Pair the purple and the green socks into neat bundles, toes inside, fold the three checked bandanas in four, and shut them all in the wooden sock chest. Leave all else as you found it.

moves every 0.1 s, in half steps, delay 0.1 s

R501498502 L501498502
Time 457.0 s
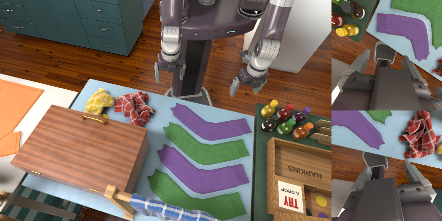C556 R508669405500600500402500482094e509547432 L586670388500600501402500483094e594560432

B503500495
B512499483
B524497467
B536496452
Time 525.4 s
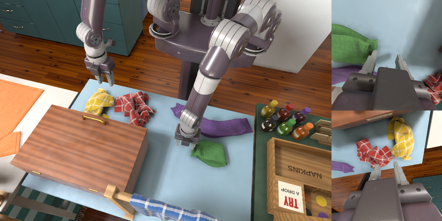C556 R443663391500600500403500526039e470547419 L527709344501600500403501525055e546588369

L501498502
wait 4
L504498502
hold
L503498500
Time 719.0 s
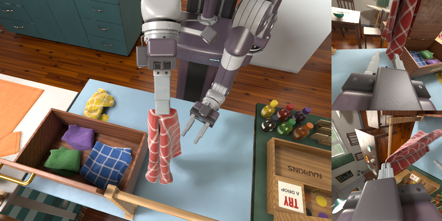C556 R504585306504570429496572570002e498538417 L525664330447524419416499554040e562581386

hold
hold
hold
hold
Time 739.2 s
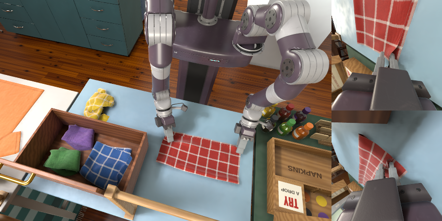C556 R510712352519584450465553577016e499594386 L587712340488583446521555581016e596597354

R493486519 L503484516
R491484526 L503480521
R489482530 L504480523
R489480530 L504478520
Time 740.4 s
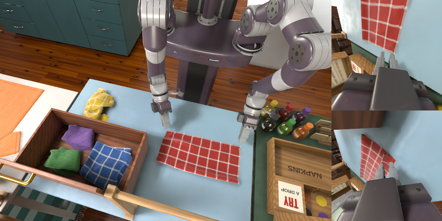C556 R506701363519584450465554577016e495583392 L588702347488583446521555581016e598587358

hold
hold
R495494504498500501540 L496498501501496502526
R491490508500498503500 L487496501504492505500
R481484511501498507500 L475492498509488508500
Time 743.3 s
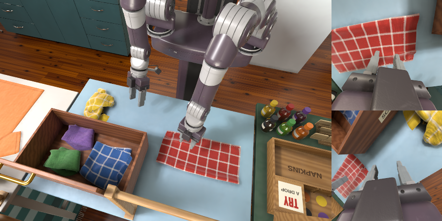C556 R472684384487592463433519572056e481561410 L526700342494599492416500554042e545577368

R479494516508494506500 L433530505508470493500
R482494513507494505500 L436536505506472495500
R485496513505494503500 L440536504506474495500
R488496510505496503500 L456528504503482497500
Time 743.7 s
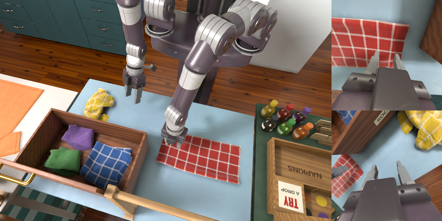C556 R467683387485593468429513570056e478560412 L512706343501600497406502534042e535588370

R492496507 L473518505502488499500
L490506504
R503498503 L498500501
hold
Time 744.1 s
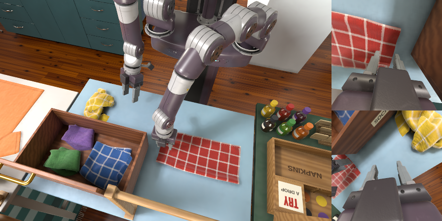C556 R465683388485594470428510568056e477559412 L505711344503600500403503525042e531595371

hold
hold
hold
R503498500
hold
R504498502
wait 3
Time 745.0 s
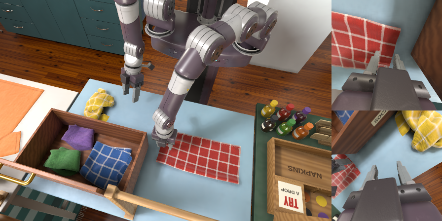C556 R465683388485594470428510569056e477559412 L505711344503600499403503525042e531595371

L501510502499500498500
L501520502
L501524502
L503520503
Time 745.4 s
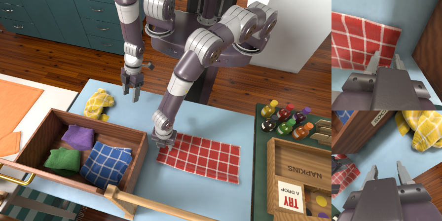C556 R465683388485594470428510569056e477559412 L505714344504600499403504525042e531598371

L503512503
hold
R503498500 L501502502
hold
L501502502500500500490
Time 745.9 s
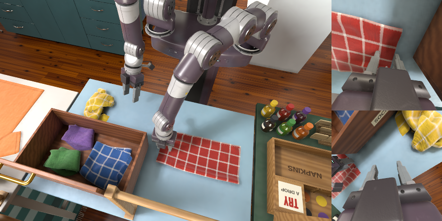C556 R465683388485594470428510569056e477559412 L505715344503600499403504525041e531600371

L506502500500500500490
L510502499499500498490
L514502498499500498490
L517502498500500500490
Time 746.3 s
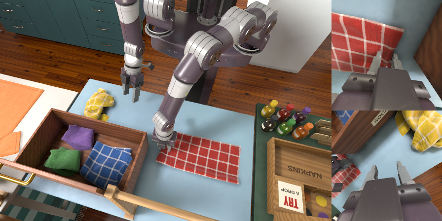C556 R465683388485594470428510569056e477559412 L506715343504600499403504525022e531599371

L516502497500500500490
L514502498500500500490
L514502498500500500491
L514502501500500500494
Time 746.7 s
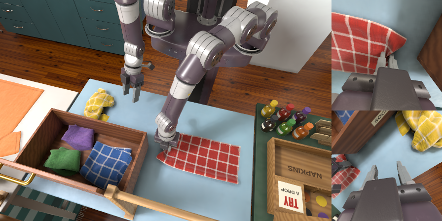C556 R465683388485594470428510569056e477559412 L508715343504600499403504525010e532599370

L511504501500500500495
hold
hold
hold
L506496500
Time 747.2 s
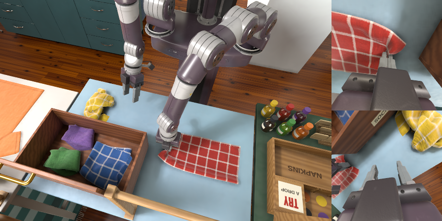C556 R465683388485594470428510569056e477559412 L509715343504600499403504525004e533598369

L506488500
L504474499
L508462501
L510454499
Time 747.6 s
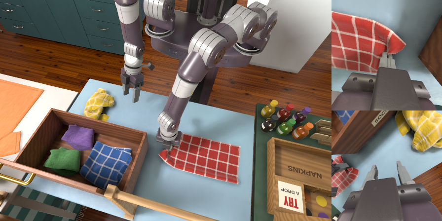C556 R465683388485594470428510569056e477559412 L510712342504600499403504525003e533596370

L513454499501500502500
L519454497
L523456496500500503500
L527458495501500504500
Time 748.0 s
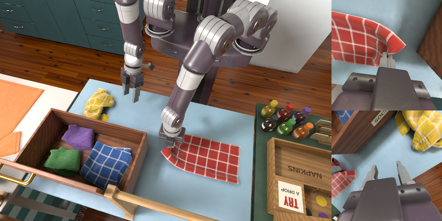C556 R465683388485594470428510569056e477559412 L513702342503600499403503525003e536587370

L530460495
L533464495501500504500
L534468494502500506500
L537468491502500506500
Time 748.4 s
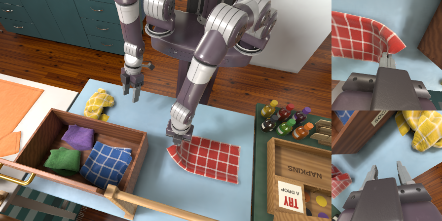C556 R465683388485594470428510569056e477559412 L519694340498600500403498525003e543576369

L540470491502500506500
L542476493502500506500
L543480492504500507500
L543486492502500509500
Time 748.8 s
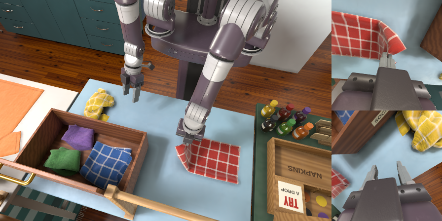C556 R465683388485594470428510569056e477559412 L528689338493600502403493525003e551571367

R501498502 L543492492502500509500
L545494490502500509500
L546494489504500510500
L547496491504500510500
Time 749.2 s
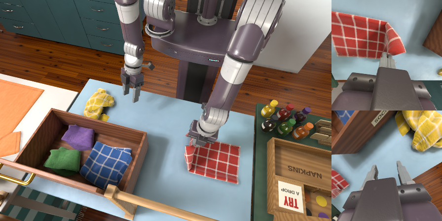C556 R465683388485594470428510569056e477559412 L537687336486599504404485525003e559569365

L545498490504500510500
L545500490502500509500
L545502490502500509500
L544508493504500510500
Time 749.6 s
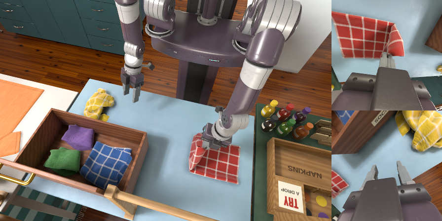C556 R465683388485594470428510569056e477559412 L546687334478597506406477524003e568569362

L543512492504500510500
L543516492502500509500
L542520493501500510500
L539520493502500511500
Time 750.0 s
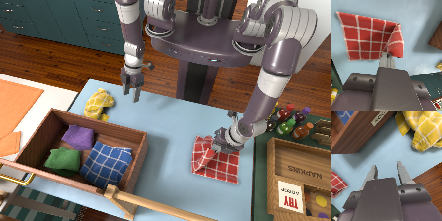C556 R465683388485594470428510569056e477559412 L555691332471595507408470524003e577573358

L537520494503500513500
L536524493502500511500
L534528494502500511500
L533530495505500512500
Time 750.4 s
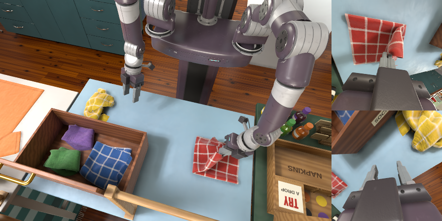C556 R465682388485594470428510569056e477559412 L562696330462592510411461523003e586580355

L532530494505500512500
L532528494503500513500
L532528494502500514500
L530528495502500514500
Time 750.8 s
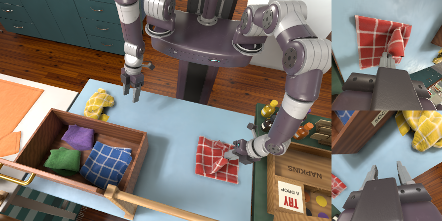C556 R465682388485594470428510569056e477559412 L569703328453587512416451522003e594590352

L526526496503500513500
L520518499504500510500
L513510499
L506504500
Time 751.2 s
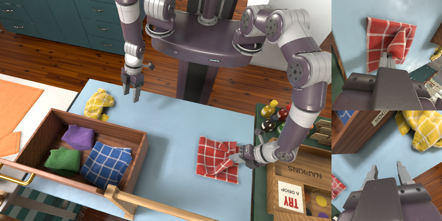C556 R466682388485594470428510569056e477559412 L573707328446583514419444521003e599596350

hold
hold
hold
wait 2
L501498502500500503500
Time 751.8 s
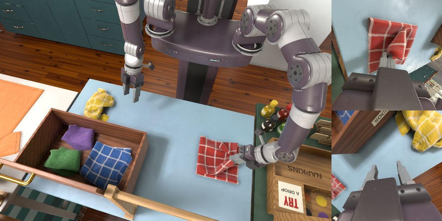C556 R465682388485594470428510569056e477559412 L574708328447583514419445521003e600597350

L504500499
L507502496
L513506494501500502500
L518506493501500504500
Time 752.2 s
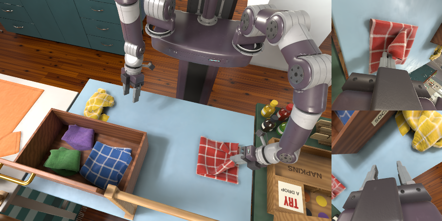C556 R465682388485594470428510569056e477559412 L575708327445583514420444521003e601598350

L515506495
L510504494500500503500
hold
hold
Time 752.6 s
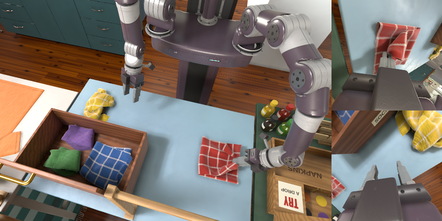C556 R466682388485594470428510569056e477559412 L578710325443581515422441520003e604602350

hold
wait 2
L501498502
L503498500499500496533
L506498500496500490500
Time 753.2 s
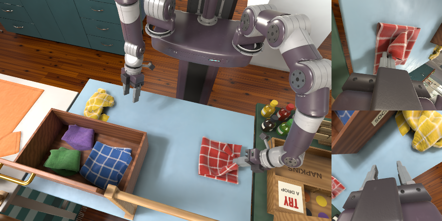C556 R466682388485594470428510569056e477559412 L578710325443581515422441520003e604602350

L510500499494500481500
L511502498492500470500
L510504496490500464500
L507506499488500462500
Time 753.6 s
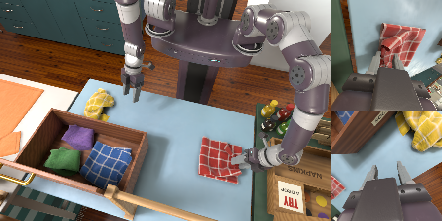C556 R466682388484594470428510569056e477559412 L580710324458590511413456523036e599596350

L506506500491500465500
L501504502493500474500
L500502500494500484500
hold
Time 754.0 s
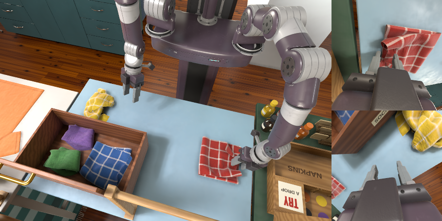C556 R465683388485594470428510569056e477559412 L581712324478597506406478525036e592592350

hold
hold
L506500500500500497500
L511502498498500494500
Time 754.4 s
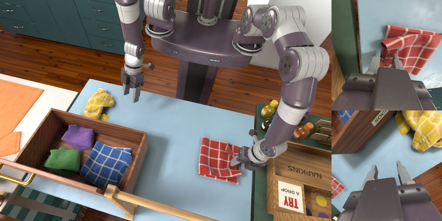C556 R465682388485594470428510569056e477559412 L581712324480598505405480525036e591592350

L523502496498500491500
L532502494498500489500
L540502491496500490500
L540498491496500493500
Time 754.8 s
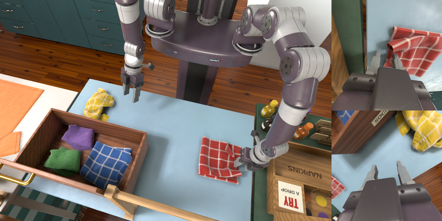C556 R465683388485594470428510569056e477559412 L587713323487599504404486525036e593592350

L534488494
L524480497500500497500
L513470502500500497500
L507462505
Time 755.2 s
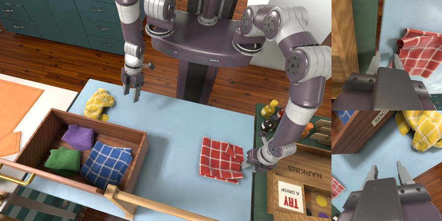C556 R466682388485594470428510569056e477559412 L593710321489599503404489525036e596589351

L500460506
L495464507
L495474507
L497482505
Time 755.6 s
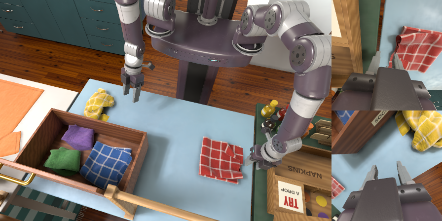C556 R465682388485594470428510569056e477559412 L593703322490599502404490525036e595583353

L497490503
hold
hold
hold
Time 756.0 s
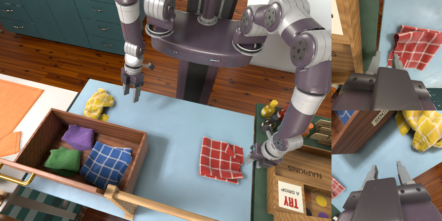C556 R465683388485594470428510569056e477559412 L593701322490599503404490525036e595582353

R510498494499496498500
R524500485498494494500
R544502472495490488500
R562504459494484484500
